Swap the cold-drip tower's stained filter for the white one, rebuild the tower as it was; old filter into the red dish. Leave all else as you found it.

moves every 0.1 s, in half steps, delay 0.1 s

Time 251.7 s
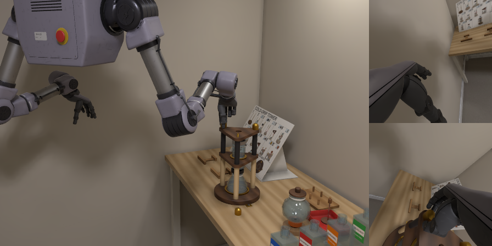C516 R540601602502600500500500600030t514525624i523570625m505570625r489541565l473538559e495572513 L383603640501600500452500412096t515512623i526395624m505394625r484394622l460398603e333569548

R504500498499388504500t501504500i500495500m500496500
R503500500497388503500
R503498500499388501500i500495500m500496500
R501498499500396503500t500503500i500495500m500496500
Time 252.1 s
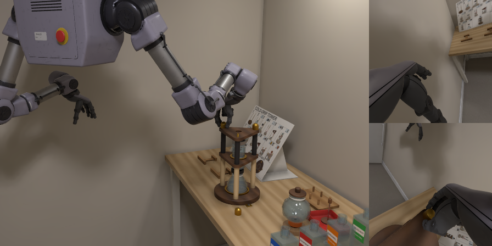C516 R540601602502600500428501570023t515528624i522566625m505566625r489540566l473538560e510564522 L383603640501600500452501412096t515512623i526395624m505394625r484394622l460398603e334569548

R501498499497428503500t500501500i500498500m500499500
R501498499496470502500t501510497i500494498m500496498r500500498l500500498
Rt502518495i499490497m500493497r500500497
Rt501510498i500494498m500497499l500500497
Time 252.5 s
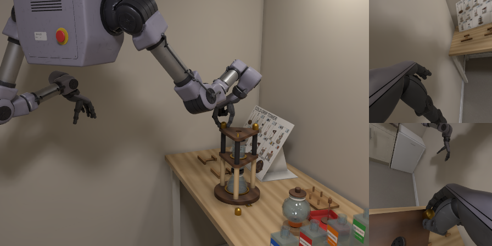C516 R541601602501600501406500534020t515529624i522564626m505564625r489540565l473538559e512560536 L383603640501600500452500412096t515512623i526395624m505394625r484394622l460398603e334569548

Rt502511497i499493497m500496498r500500497
Rt502512496i499492497m500495498r500500497l500500498
Rt502514496i499490498m500493498l500500498
Ri499490498r500500497l500500498
Rl500500498
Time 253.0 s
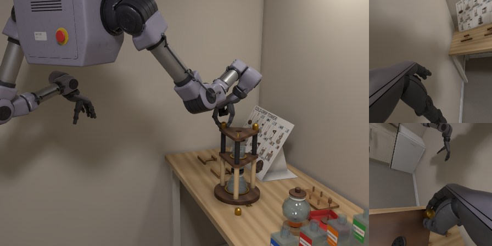C516 R541601602500600500406500535019t515530624i522564625m505563625r489540561l473538555e512560537 L383603640501600500452500412096t515512623i526395624m505394625r484394622l460398603e334569548

R500498497
Rt502515496r500501498l500501498
Rt503516495m500493497
Rt503518495i499489497m500492497l500501498
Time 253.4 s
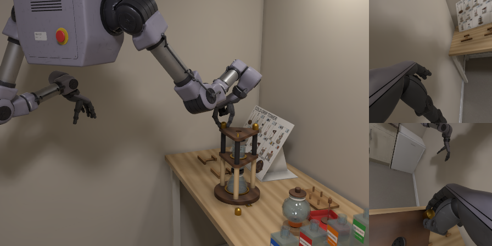C516 R540601601500600500406500535018t514530624i522563626m505563625r488541558l473538553e512560537 L383603640501600500452500412096t515512623i526395624m505394625r484394622l460398603e334569548

Rt504520493i499488496m500491496r500501499l500501499
R501498499500524500500t504521493m500490496l500501499
R501500499500566500500r500501499l500501499
R500500497500600500500r500501499
R499498499500612500500
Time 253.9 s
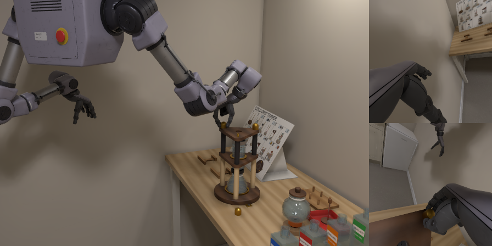C516 R541601602500600500415501553018t515530624i522564626m505563625r488542556l472540551e512561530 L383603640501600500452500412096t515512623i526395624m505394625r484394622l460398603e333569549

R499498499501614499500
R497500500503614500500
R497498500503614500500
R499498501501614499500
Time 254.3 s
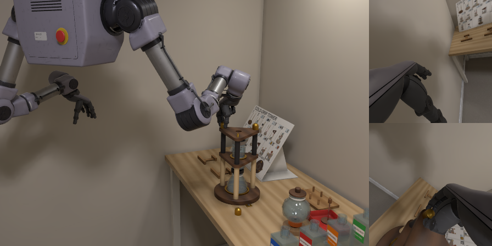C516 R540601602500600499478501598018t515531624i522564626m505563625r488543556l472540551e504568513 L383603640501600500452500412096t515512623i526395624m505394625r484394622l460398603e333569549

R499498501501614499500
R499498501501616499500
R499498501500614497500
R500498503499616499500
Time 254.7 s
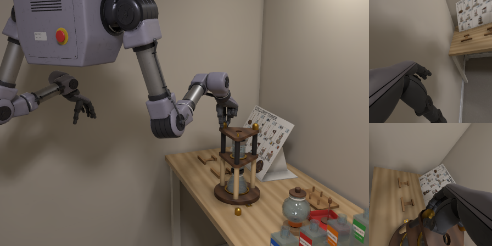C516 R540601602499600500555500583018t516531624i522564626m505563625r488543556l472540551e483576518 L383603640501600500452500412096t515512623i526395624m505394625r484394622l460398603e334569548

R500498503499616499500
R500498503499614499500
R502498504499616499500
R502498504499612499500
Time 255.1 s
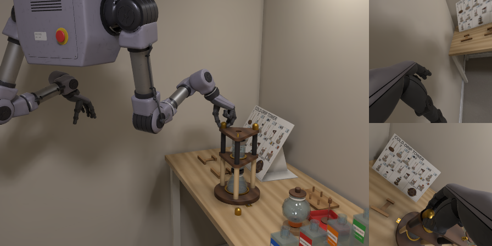C516 R540601602499600500599501517017t516530624i522564626m505562625r488543556l472540551e469575535 L383603640501600500452500412096t515512623i526395624m505394625r484394622l460398603e334569548

R502498504499614499500
R503498503499616499500
R503496503499590499500t501511497i499494498m500496498
R501496501499544499500t501500500i500501500m500499500
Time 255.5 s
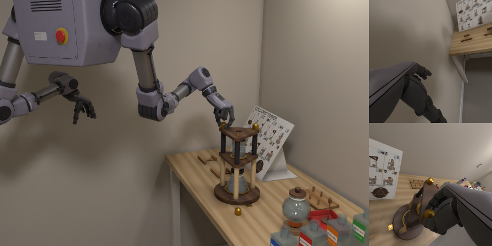C516 R540601602500600500580501441017t515530624i522563625m505562625r488543556l472540551e473568552 L383603640501600500452500412096t515512623i526395624m505394625r484394622l460398603e334569548

R501498501500488500500t501499500m500500499
R500500503500434500500i500501500m500501500
R499500501500402500500t501500500i500501500
R497500500500390500500t500499500i500502500
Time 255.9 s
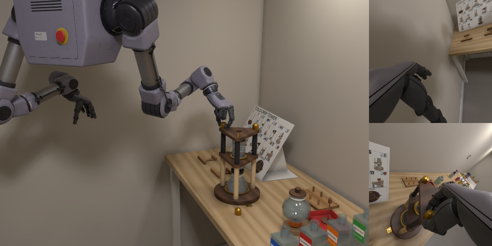C516 R541601602500600500581500442021t516528624i522564626m505564625r488543556l472540551e473568552 L383603640501600500452500412096t515512623i526395624m505394625r484394622l460398603e334569548

R499500499500388500500t500496500i500504500m500503500
R497500497500386500500m500504500
R497500497500386500500t500498500
R500500497501386499500i500502500r500498504l500499504
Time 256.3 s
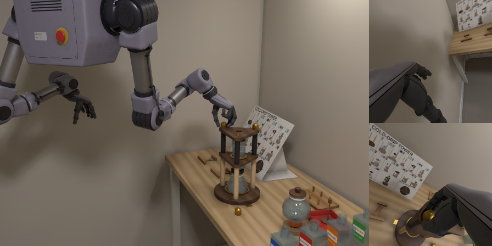C516 R540601602500600499599500516028t516525624i522568626m505567625r488543556l472540551e468574536 L383603640501600500452500412096t515512623i526395624m505394625r484394622l460398603e333569549

R501500499501388501500t499500500i500501500r500499505l501498505
R500500497501386501500r500499505l501498507
R499498499501388501500r500499506
R499500499500388503500r500499505l500500503
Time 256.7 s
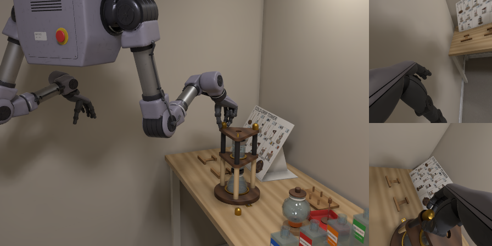C516 R540601602501600499556500583030t515524624i523570626m505569625r488541560l473538556e481576519 L383603640501600500452500412096t515512623i526395624m505394625r484394622l460398603e333569549

R501500499500386503500r500499504
R503500497500386503500l500500501
R503500497499388504500t500503500i500495500m500496500
R504498498499386504500t500505500i499494500m500495500
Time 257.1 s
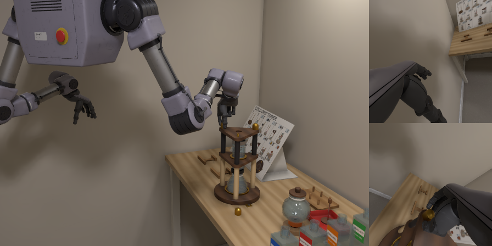C516 R540601601502600500480501598030t515524624i523570626m505569625r489540566l473538559e503569513 L383603640501600500452500412096t515512623i526395624m505394625r484394622l460398603e333569548

R503498500500386503500i499494500m500495500
R501498499500388503500t500504500i500498500m500495500
R501498499497412503500t500504500m500500499
R501498499497452503500t500507498i500494498m500496498r500500499
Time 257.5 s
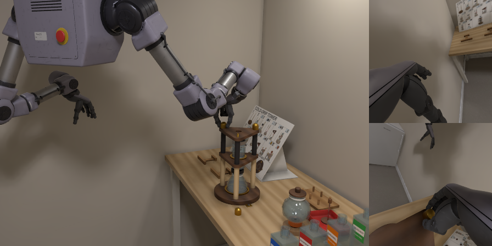C516 R541601601501600501416500554021t515529624i522565626m505564626r489540566l473538559e512562529 L383603640501600500452501412096t515512623i526395624m505394625r484394622l460398603e334569548

Rt501515495i499489496m500492496r500500497l500500498
Rt502521492i499486495m500488495
Rr500500497l500500497
Ri499488497m500489496r500500497
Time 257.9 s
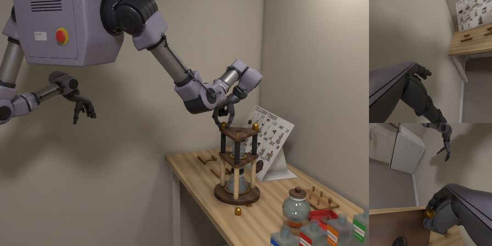C516 R541601601500600501406500535018t515530624i522563625m505564625r489540563l473538558e513560536 L383603640501600500452500412096t515512623i526395624m505394625r484394622l460398603e334569548

Rl500500498
R500498500499524499500t503524491i499486496m500487495r500500497l500500498
R500500500499568499500t503525491i499485495l500500498
R499500499501602499500t504526490r500501497l500501498
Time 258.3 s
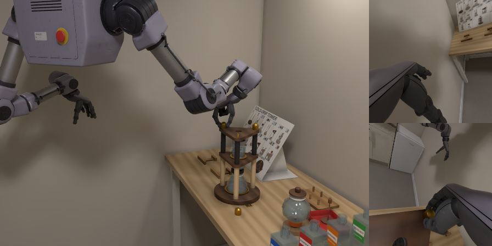C516 R541601601500600500408500540017t515531624i522563626m505563625r489540560l473538555e512560535 L383603640501600500452500412096t515512623i526395624m505394625r484394622l460398603e333569548

R499498499501616499500l500501498
R499500499503618500500r500501498l500501498
R499500501503618500500t504525491r500501499l500501498
R499498501503620500500
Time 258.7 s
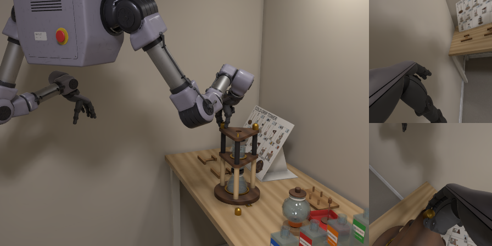C516 R540601601500600499462501592017t514531624i522563626m505563625r488541557l473539553e507567515 L383603640501600500452500412096t515512623i526395624m505394625r484394622l460398603e333569549

R499498501501622499500t504523491i499486495m500488495r500501499l500501499
R499498501501610499500t504522492i499487496m500489495r500501499
R500498503500588497500t504521493i499488496
R501498501499574499500
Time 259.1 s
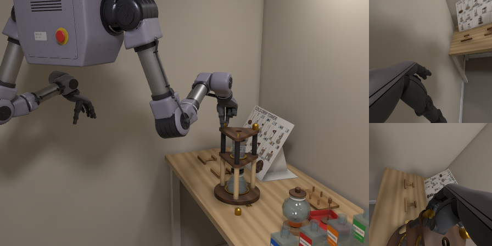C516 R540601602500600500542500591017t514531624i522563626m505563625r488542556l472540551e487575515 L383603640501600500452500412096t515512623i526395624m505394625r484394622l460398603e334569548

R501498501499570499500t504520493m500490496
R501498501499568499500t503520493
R500498503499568499500t503517494i499490497m500492497
R500498503500570500500t503515495i499491497m500493497
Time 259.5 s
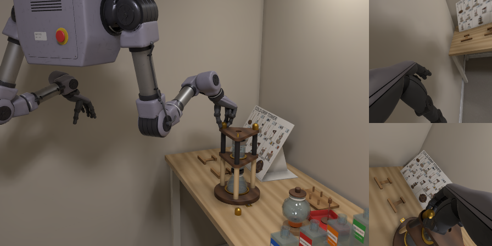C516 R540601602500600500581500559017t515530624i522563626m505563625r488543556l472540551e474576525 L383603640501600500452500412096t515512623i526395624m505394625r484394622l460398603e334569548

R501498501501570499500t503516495
R501498501499568499500t504520493i499489496m500490496
R501498501499568499500t505524491i499488496m500489495
R501498501499560499500t506527490i499486496m500487495
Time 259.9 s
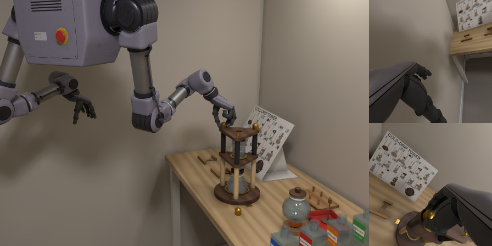C516 R540601602500600500599500514017t513530624i522563625m505563625r488543556l472540551e468574536 L383603640501600500452500412096t515512623i526395624m505394625r484394622l460398603e334569548

R501498499500542500500
R500500500500486500500i499487495m500487494
Rt508527490
hold
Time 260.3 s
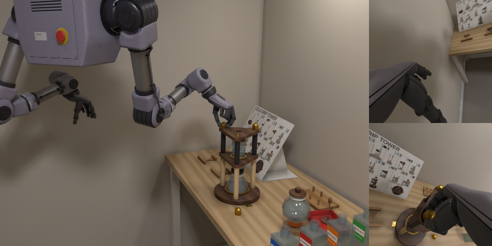C516 R540601602500600500600500491017t513530624i522562626m505563625r488543556l472540551e468573541 L383603640501600500452501412096t515512623i526395624m505394625r484394622l460398603e334569548

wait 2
Rt503517495i499492498m500493497
Rt500503500i500498500m500499500
Rt500499500i500501500m500501500
hold
Rt501500499i500501499m500501499
Rt501500500i500501500
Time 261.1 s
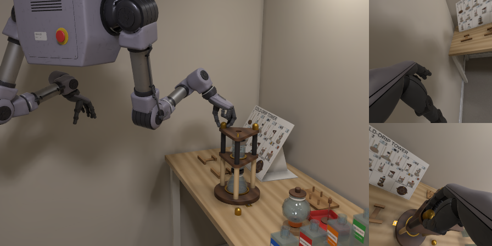C516 R540601602500600500600500498021t514528624i522564625m505565625r488543556l472540551e468573540 L383603640501600500452500412096t515512623i526395624m505394625r484394622l460398603e334569548

R500500500t500497500i500504500m500504500
Rt500493500i501507500m500508500r500498504l500499503
Rt500494500r500499505l501498505
R500496500500498500500t500497500m500503500r500499505l501498506
R500478500500492500500i500501500r500499506l500499505
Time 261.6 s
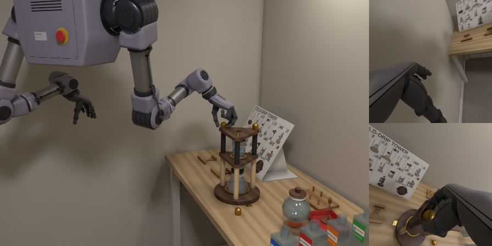C516 R540601602500600500600500498033t515523624i523571625m505572625r488541559l473539554e468573540 L383603640501600500452500412096t515512623i526395624m505394625r484394622l460398603e334569548

R498460493500484500500t500499500i500501500r500499505
R494446472497474500500r500499504l500500502
R484448444497468500500
R479468414497464500500
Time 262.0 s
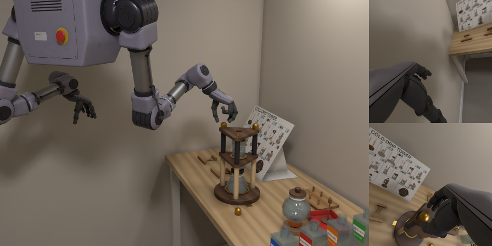C516 R540594600500600500600500509035t515522624i523572625m505572625r489540565l473538559e468574538 L383603640501600500452500412096t515512623i526395624m505394625r484394622l460398603e333569548

R479498397497462500500
R480524390500458500500
R483542396501458501500
R486556401501460501500
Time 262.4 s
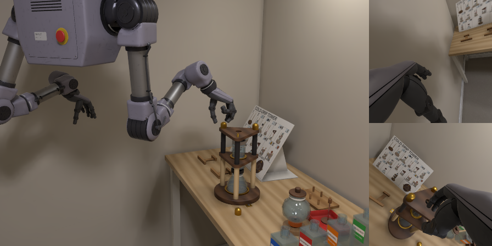C516 R535592581501600499594499535036t515521624i523572625m505572625r489540566l473538559e467578514 L383603640501600500452500412096t515512623i526395624m505394625r484394622l460398603e333569549

R493564411503462503500
R499572419503460503500
R505580428502460504500
R514590442502460504500
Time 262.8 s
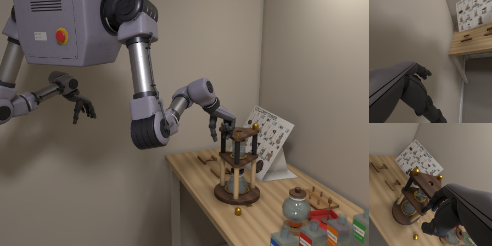C516 R533604562500600500579500561036t515521624i523572625m505572625r489540566l473538559e477568475 L383603640501600500452500412096t515512623i526395624m505394625r484394622l460398603e333569549

R521596451501460501500
R530600462503460500500
R533604471503460500500
R539606479500460500500
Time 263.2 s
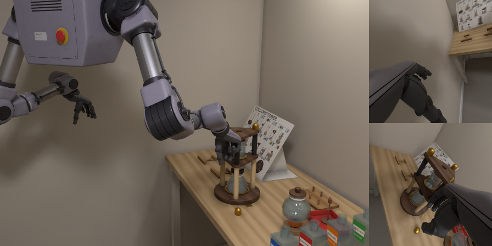C516 R537624552499600500559500581036t515521624i523572625m505572625r489540566l473538559e488556460 L383603640501600500452500412096t515512623i526395624m505394625r484394622l460398603e333569549

R539604488499462499500
R535598495500466497500
R531592496500468497500
R527588498499470499500
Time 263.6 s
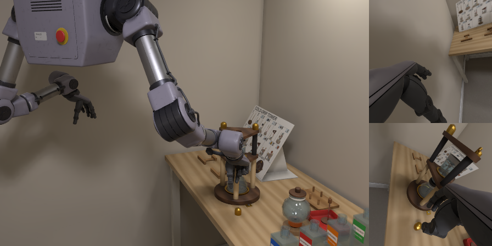C516 R544645548499600500535500594036t515521624i523572625m505572625r489540566l473538559e493560469 L383603640501600500452500412096t515512623i526395624m505394625r484394622l460398603e334569548

R521578501500472500500
R510562501500478500500
R503546500500482500500
R500526500
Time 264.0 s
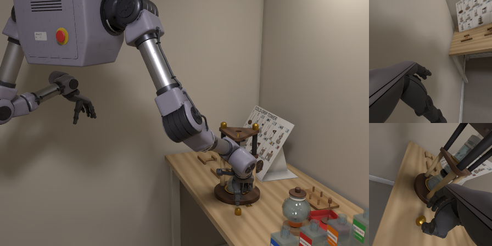C516 R549661548500600500517500599036t515521624i523572625m505572625r489540566l473538559e498565482 L383603640501600500452501412096t515512623i526395624m505394625r484394622l460398603e334569548

hold
hold
R499502499
R500514497
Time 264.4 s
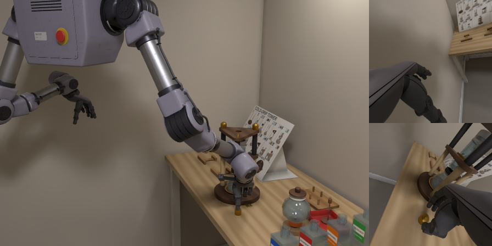C516 R549664548499600500512500599036t515521624i523572625m505572625r489540566l473538559e499566485 L383603640501600500452500412096t515512623i526395624m505394625r484394622l460398603e334569548

R503528497t500502500i500499500m500499500
R501534499t500505500i500495500m500496500
R500532500t500508500i499492500m500492500
R499520499
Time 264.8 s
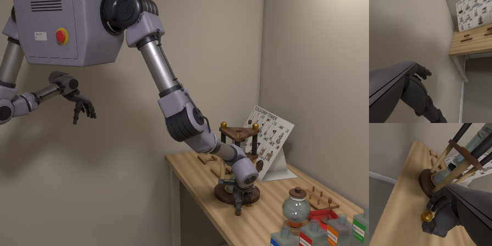C516 R549670548499600500512500599030t515524624i522569625m505569625r489540566l473538559e499567489 L383603640501600500452500412096t515512623i526395624m505394625r484394622l460398603e334569548

R501506499499502499500t501504500i500498500m500499500
Rt501509498i500498499m500498499r500500498l500500498
R500500500500500500500t501512496i500496498m500496498r500500497
Rm500495498r500500497l500500497
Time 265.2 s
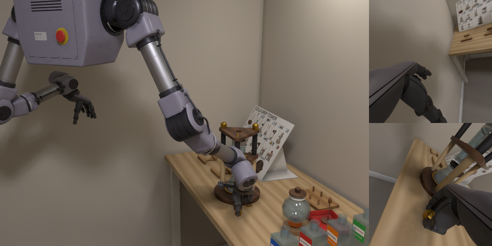C516 R549672548500600500513500599020t515530624i522565625m505566625r489540565l473538558e499568491 L383603640501600500452500412096t515512623i526395624m505394625r484394622l460398603e334569548

Rt501511497i499492499m500492498r500500497
Rt501511497m500492497r500500497l500500498
Ri499492498r500500497l500500498
R500498500500498500500t501514496m500492497r500500497l500500498
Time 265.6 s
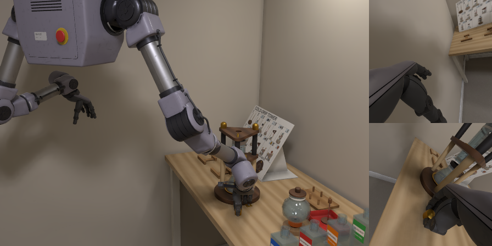C516 R549672548500600500513500599018t515531624i522564625m505565625r489540561l473538556e499568491 L383603640501600500452500412096t515512623i526395624m505394625r484394622l460398603e334569548

R500492500500492500500t501515496r500501497l500501498
R500484500500486500500l500501498
R501474499500478500500r500501498l500501498
R501464499500470500500
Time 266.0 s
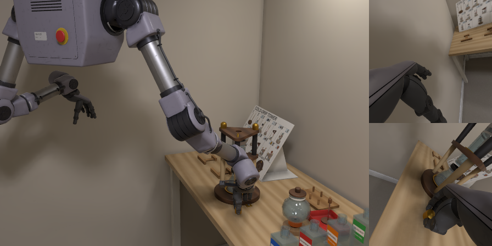C516 R549669548500600500506500600018t515531624i522564625m505565625r488541557l473538553e500567491 L383603640501600500452500412096t515512623i526395624m505394625r484394622l460398603e333569548

R506448500500464500500
R508434500499462501500r500502499l500501499
R513418498500460503500
R516408498500460503500
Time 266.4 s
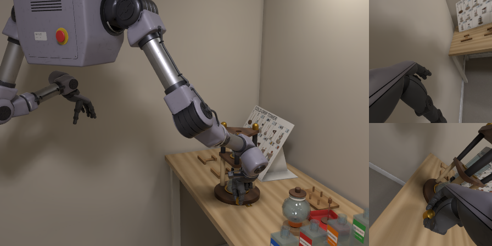C516 R550658548500600499480501598018t514531624i522564625m505565625r488542556l472539551e505563486 L383603640501600500452500412096t515512623i526395624m505394625r484394622l460398603e333569549

R518398498500460503500
R518394504500462503500
R518390504500462503500
R517390508500460503500
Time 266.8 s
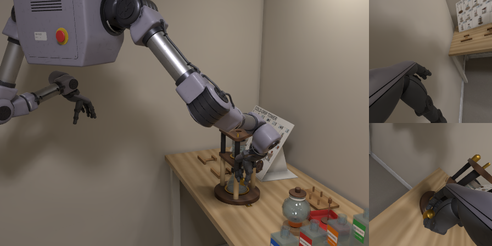C516 R554637548499600499454500589018t514531624i522564625m505565625r488543556l472540551e515553479 L383603640501600500452500412096t515512623i526395624m505394625r484394622l460398603e333569549

R514390511499460501500
R512390517499462501500
R506392522499462501500
R501396531501462501500
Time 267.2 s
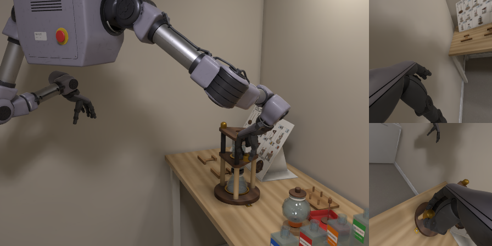C516 R556614550499600498431501572018t514531624i522564625m505565625r488543556l472540551e527539477 L383603640501600500452500412096t515512623i526395624m505394625r484394622l460398603e333569549

R491402541501462501500
R485408554500460500500
R476430566500462500500
R472450576503462500500
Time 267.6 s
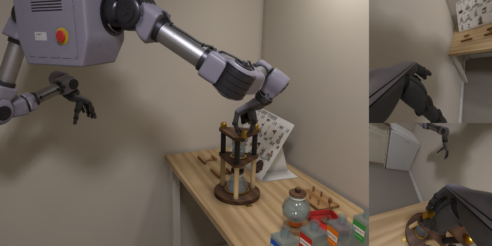C516 R554595559500600499414501550018t514531624i522564625m505565625r488543556l472540551e533535482 L383603640501600500452500412096t515512623i526395624m505394625r484394622l460398603e334569548

R479482560503466500500
R490510534500472500500
R496524513499478501500
R500522506500480500500
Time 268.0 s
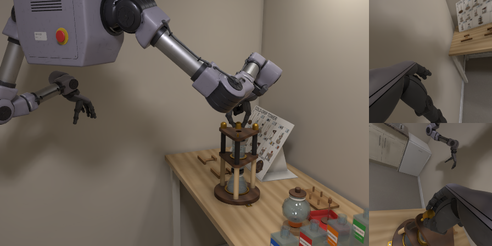C516 R551592570500600500404500529018t514531624i522564625m505565625r488543556l472540551e529548500 L383603640501600500452500412096t515512623i526395624m505394625r484394622l460398603e334569548

R500518500500482500500
R500514500500484500500
hold
hold
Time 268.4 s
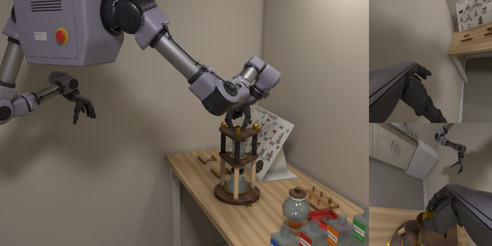C516 R551596570500600500402499518018t514531624i522564625m505565625r488543556l472540551e526552506 L383603640501600500452500412096t515512623i526395624m505394625r484394622l460398603e334569548

R500500500
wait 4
R500502500
hold
hold
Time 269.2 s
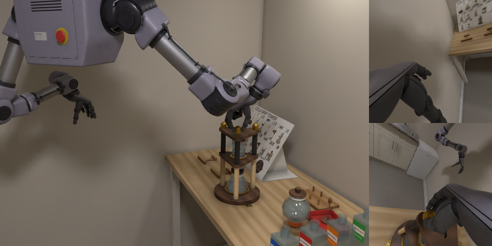C516 R551596570500600500402500518018t514531624i522564625m505565625r488543556l472540551e526552507 L383603640501600500452500412096t515512623i526395624m505394625r484394622l460398603e334569548

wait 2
R501500499
R501504499
R501506499
R500510500
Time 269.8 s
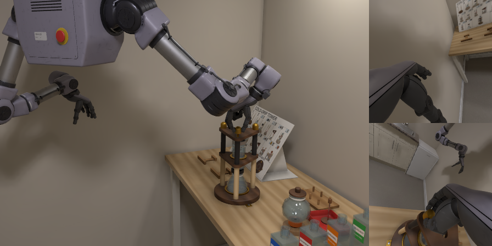C516 R551597570500600500402500518018t514531624i522564625m505565625r488543556l472540551e526553507 L383603640501600500452500412096t515512623i526395624m505394625r484394622l460398603e334569548

R500510500
R499510501
R500510500t503515495l500501500
R500510500
